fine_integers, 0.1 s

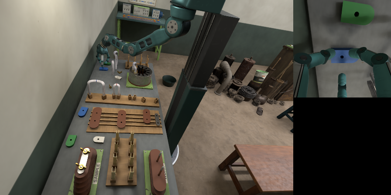R 546 -370 57, 0 0 -100, -92 39 0, 49, tips 0 -24 153, 21 12 153, -44 26 153. Base. Camera 284 804 699, -12 -76 -64, -99 2 16
54551,-37046,5749,-17359,26184,-35,4928,0,-2388,15266,2052,1185,15256,-4438,2562,15252,0,0,0

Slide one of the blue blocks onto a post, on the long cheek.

54466,-37016,3037,-17336,26154,-44,4934,0,-2384,15270,2085,1208,15279,-4472,2578,15254,-2,0,-3
